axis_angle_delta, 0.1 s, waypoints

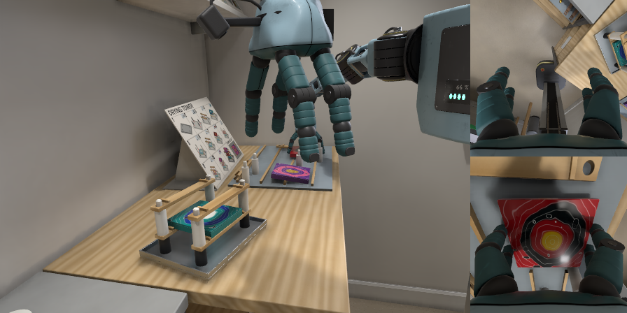R -31 -780 32, 0 0 -100, -82 57 0, 112, tips 18 -67 130, 19 67 130, -19 67 130, -19 -67 129. L 498 39 302, 0 0 -100, 0 -100 0, 112, tips 19 66 131, 19 -66 131, -19 -66 131, -19 66 131. Base. Camera 667 341 372, -31 -91 -26, -94 34 -6

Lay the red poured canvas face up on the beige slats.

right position: 0.0 0.0 4.2; rotation: 0.42 0.09 0.90 0.4; gripper: 10.4; thumb: 0.0 0.4 0.2; index: 0.0 -0.7 0.2; middle: 0.0 -0.8 0.3; ring: 0.0 0.8 0.3
left position: 0.0 0.0 0.0; rotation: -0.82 -0.57 0.01 0.1
base: 0.0 0.0 0.0
